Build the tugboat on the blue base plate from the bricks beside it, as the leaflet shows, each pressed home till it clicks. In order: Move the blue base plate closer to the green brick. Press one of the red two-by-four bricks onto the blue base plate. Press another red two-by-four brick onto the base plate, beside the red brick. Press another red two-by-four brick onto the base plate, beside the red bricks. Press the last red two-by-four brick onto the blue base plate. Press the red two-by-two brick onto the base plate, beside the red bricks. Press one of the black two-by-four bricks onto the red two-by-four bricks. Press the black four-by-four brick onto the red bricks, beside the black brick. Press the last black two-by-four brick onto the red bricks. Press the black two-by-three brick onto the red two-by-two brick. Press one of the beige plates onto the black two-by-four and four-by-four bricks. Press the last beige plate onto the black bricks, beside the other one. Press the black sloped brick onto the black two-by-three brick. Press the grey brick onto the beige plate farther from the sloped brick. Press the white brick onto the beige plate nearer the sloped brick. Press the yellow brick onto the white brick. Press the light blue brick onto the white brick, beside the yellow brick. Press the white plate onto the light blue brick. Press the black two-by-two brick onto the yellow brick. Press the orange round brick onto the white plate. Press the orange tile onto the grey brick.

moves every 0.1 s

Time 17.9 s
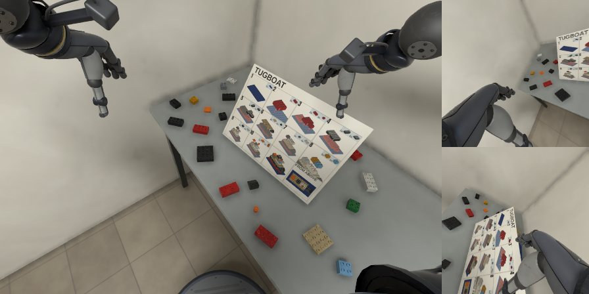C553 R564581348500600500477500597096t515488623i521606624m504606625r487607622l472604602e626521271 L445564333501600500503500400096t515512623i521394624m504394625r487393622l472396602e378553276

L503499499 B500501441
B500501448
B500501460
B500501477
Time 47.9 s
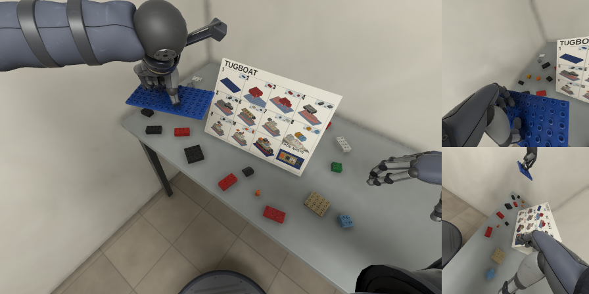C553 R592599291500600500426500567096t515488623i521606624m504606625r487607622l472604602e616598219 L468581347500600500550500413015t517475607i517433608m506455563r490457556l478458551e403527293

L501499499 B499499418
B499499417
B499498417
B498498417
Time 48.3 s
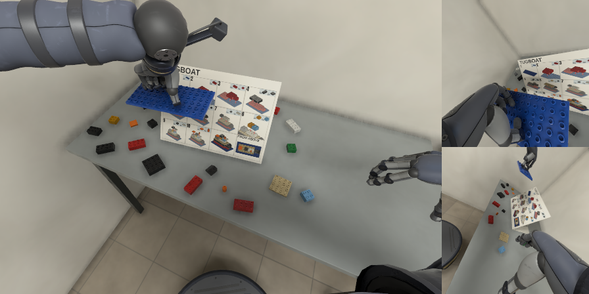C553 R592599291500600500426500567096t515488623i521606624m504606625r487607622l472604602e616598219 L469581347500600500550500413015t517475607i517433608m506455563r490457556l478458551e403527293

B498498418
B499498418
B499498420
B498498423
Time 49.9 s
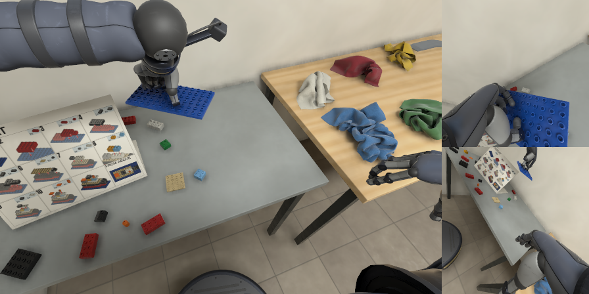C553 R591599292500600500426500567096t515488623i521606624m504606625r487607622l472604602e616597216 L468581347500600500550500413015t516474607i517433609m506455563r490457556l478458551e405527295

L499499499 B500497486
R499500501 L498500500500499500500 B500497493
hold
hold
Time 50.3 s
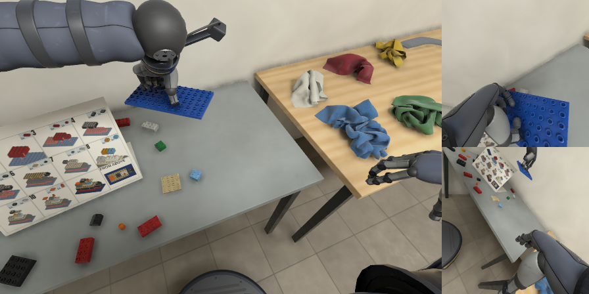C553 R591599292500600500426500567096t515488623i521606624m504606625r487607622l472604602e617597215 L468581347500600500551500414015t516474607i517433609m506455563r490457556l478458551e405527296

hold
hold
L500509505500501500500 B500500500
L499520511500502500500
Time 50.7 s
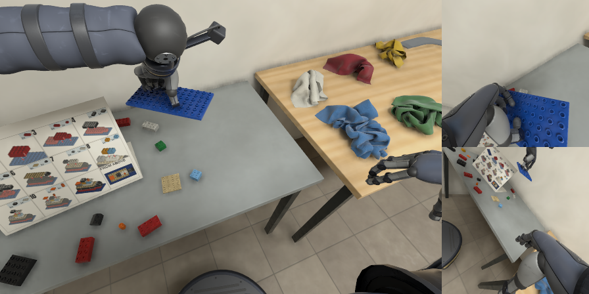C553 R591599292500600500426500567096t515488623i521606624m504606625r487607622l472604602e616597216 L468584349500600500550500413015t516474607i517433609m506455563r490457556l478458551e405528297

L499528515500503500500
L498534518500504500500
L498540521500505500500e503520506
L498543523501506500500e504522506
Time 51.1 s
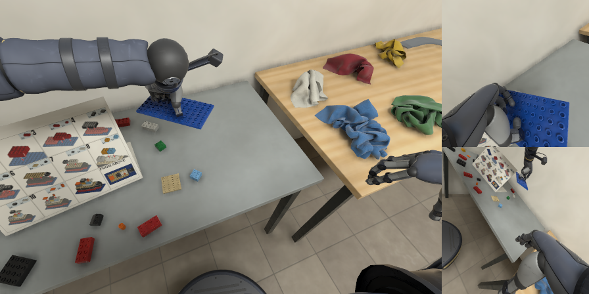C553 R591599292500600500426500567096t515488623i521606624m504606625r487607622l472604602e617597215 L467600357500600500544500410015t516474607i517433609m506455563r490457556l478458551e406536299

L498543524501507500500e505524506
L498543524501507499500e505524505
L498544523501507499500
L498544523500507500500
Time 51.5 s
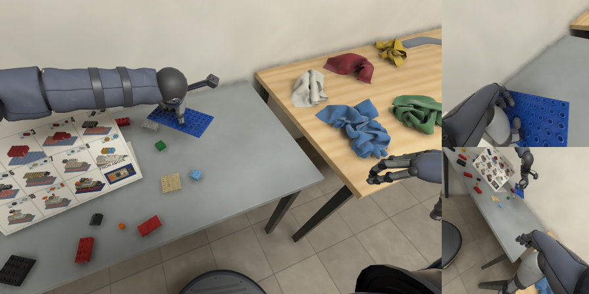C553 R591598292500600500426500567096t515488623i521606624m504606625r487607622l472604602e617597216 L466619368500600499534500406015t516474607i517433609m506455563r490457556l478458551e409546301

L499543524500507500500
L499543524501507500500e513526504
L499544523501507500500e516526504
L498543522501507500500e517527503
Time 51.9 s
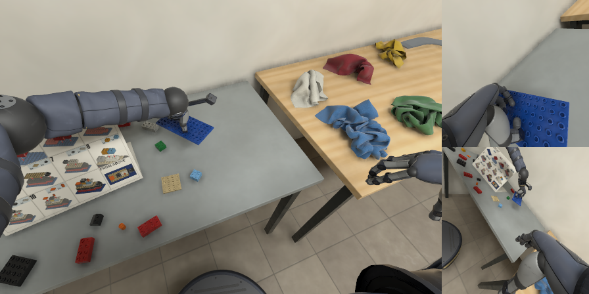C553 R591599292500600500426500567096t515488623i521606624m504606625r487607622l472604602e617597215 L466639378499600499524499403015t516474607i517433609m506455563r490457556l478458551e415559304

L498542520501506499500e518527502
L499539517501505499500
L500535513501504500500
L500531509501503500500
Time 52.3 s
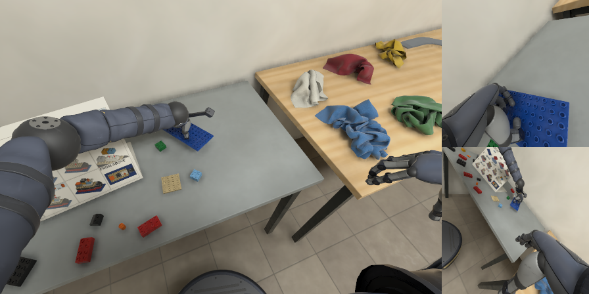C553 R591599292500600500426500567096t515488623i521606624m504606625r487607622l472604602e617597215 L465656385500600499516499401015t516474607i517433609m506455563r490457556l478458551e423571304

L500525505
L500521502501501500500
L500516501
L500511500
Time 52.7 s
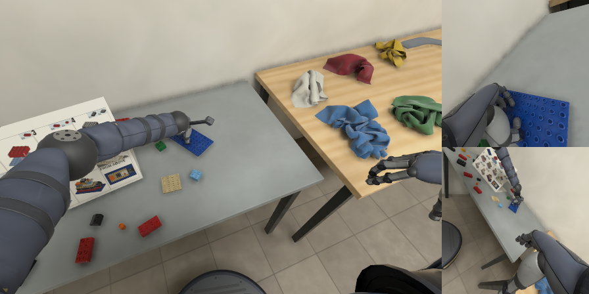C553 R591599292500600500426500567096t515488623i521606624m504606625r487607622l472604602e617597215 L465665386500600500515500401015t516474607i517433609m506455563r490457556l478458551e428578303

L500505500
hold
L500502500
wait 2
Lt501491496i502510496
Lt500497499i500504499
Lt500501500i500499500
Lt500502500i500498500
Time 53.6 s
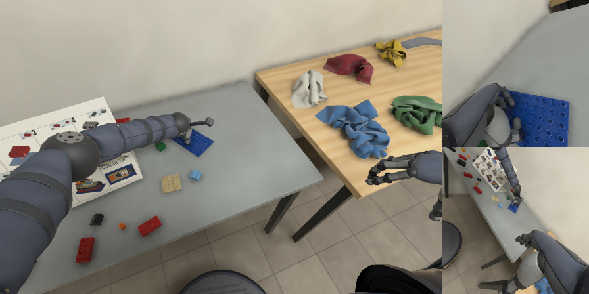C553 R591599292500600500426500567096t515488623i521606624m504606625r487607622l472604602e616597215 L465665386500600500515500401016t516475607i517433609m506455563r490457556l478458551e429579303

Lt499504500i499496500
Lt499505500i499495500
Lt500506501i499493500m500501505r500501504l501502504
Lt500505501m500501506l500501503
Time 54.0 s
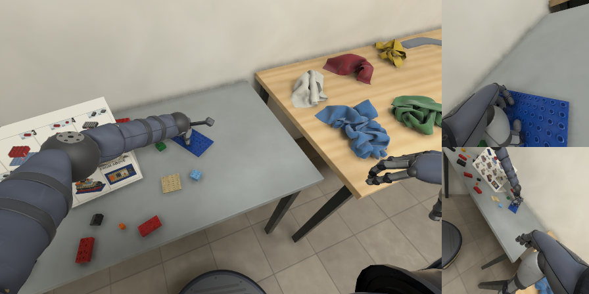C553 R591599292500600500426500567096t515488623i521606624m504606625r487607622l472604602e616597216 L465665386500600500515500401022t516479606i517428608m506456565r490458558l478459553e429579303

Lt501504501i500495500m500500506r500502507l501502506
Lt501504501i500496500m500500506r500501504
Lm500500506r500500502l500500503
Lr500500502l500500502
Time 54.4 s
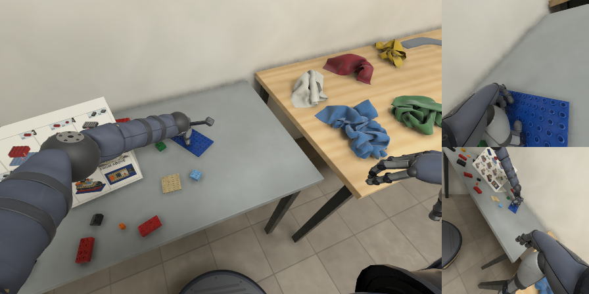C553 R591599292500600500426500567096t515488623i521606624m504606625r487607622l472604602e616597216 L465665387500600500515500401024t516480607i517426607m506456573r490459562l478460557e429579303

L500501499t501501500i499500500r500500503l500500502
L500495499t500497499i500504499m500500499r500501502l501500501
L500486500t501493498i501508498m500500497r500500498l501500498e493487503
L500474500t500491498i501509497
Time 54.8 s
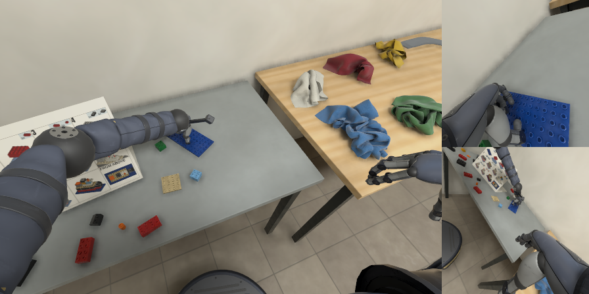C553 R591598292500600500426500567096t515488623i521606624m504606625r487607622l472604602e617597215 L465661386500600500515500401018t517476605i517431606m506456572r490460563l479461558e428576303

L499466498t500501501i500498501m500500502r500500502l500500501
L499458495500501500500m500500503r500500502l500500502
L500455489r500500502e476468500
L500460477499501499500r500500501l500500501
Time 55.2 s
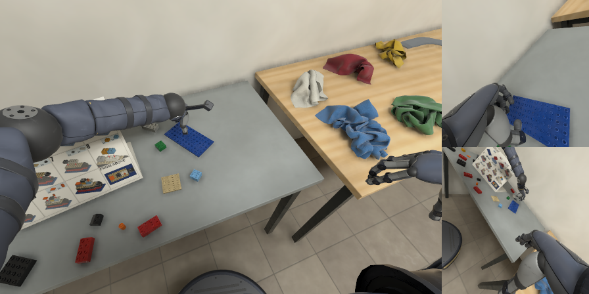C553 R591599292500600500426500567096t515488623i521606624m504606625r487607622l472604602e617597215 L465643382500600501514501401021t516478607i517427607m506456574r490460565l479461559e418565304

L497469465499502500500t500501500
L489481458r500500501
L479491456499501500500e461488482
L472498457499501499500e460490478
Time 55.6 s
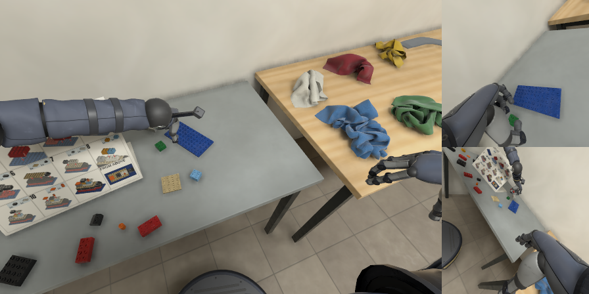C553 R591599292500600500426500567096t515488623i521606624m504606625r487607622l472604602e616597215 L459635364500600501512501401022t517479607i517427607m506456574r490460566l478461559e402557298

L469500458499502500500
L467502459499502500500
L466503460
L465503460499501500500e464496465
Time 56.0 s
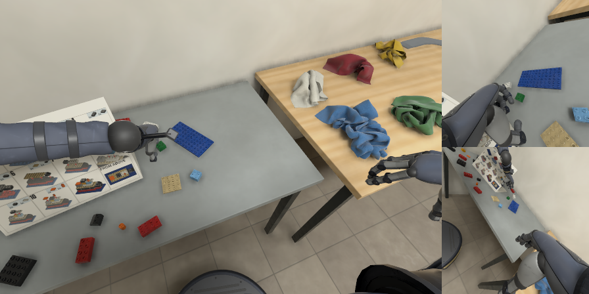C553 R591599292500600500426500567096t515488623i521606624m504606625r487607622l472604602e617597215 L444636346500600500510500401022t517479607i517427607m506456574r490460566l478461559e385555285

L465503461499502500500e466495462
L466502462e469496460
L466502461499501500500
L466502461
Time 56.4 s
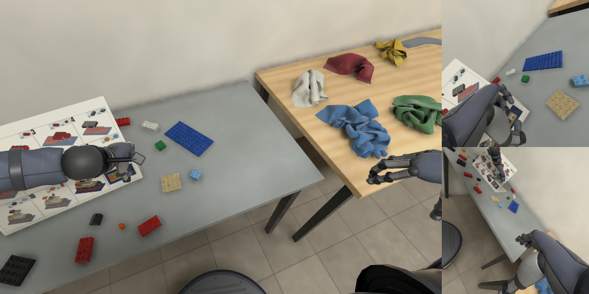C553 R591598292500600500426500567096t515488623i521606624m504606625r487607622l472604602e617597216 L429636329500600500508500400022t517479607i517427607m506456574r490460566l478461559e371553267

L466502461500502500500
L466502461
L466502461499501500500
L466502461499501500500
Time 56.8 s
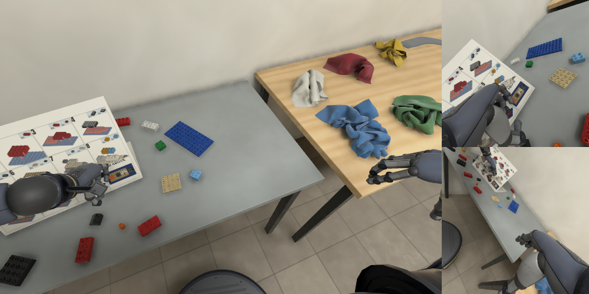C553 R591598292500600500426500567096t515488623i521606624m504606625r487607622l472604602e617597216 L414637311500600500506500400022t517479607i517427607m506456574r490460566l478461559e361553242

L466502461
L466502461500501500500
L467502462500502500500
L470502465
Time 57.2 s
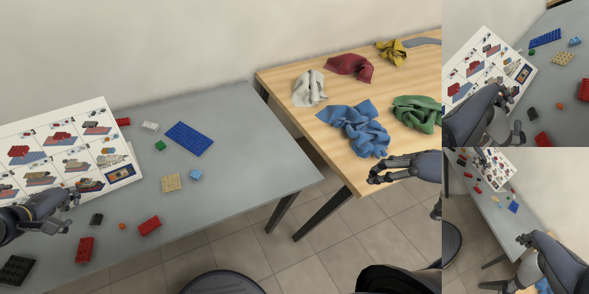C553 R591598292500600500426500567096t515488623i521606624m504606625r487607622l472604602e617597216 L399638295500600500504500400022t517479607i517427607m506456574r490460566l478461559e361553212

L473501470
L478501476
L484501483
L492501491
